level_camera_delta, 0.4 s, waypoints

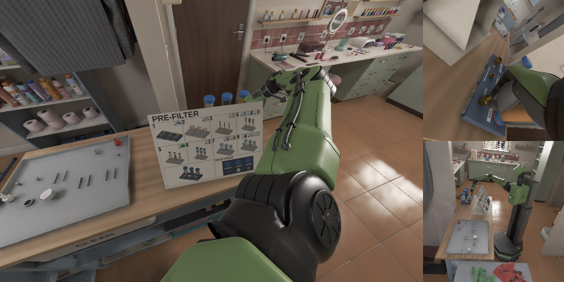R 203 484 638, -5 97 25, -98 0 -18, 3, tips 15 34 124, 16 58 126, 6 45 62, -10 43 56. Base. Head -49 48. Camera 563, 0 75 66, 100 0 0

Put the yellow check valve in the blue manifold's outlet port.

R500502500500501500497t502508498i501491496m500500500r500500500 B500500500 E500500
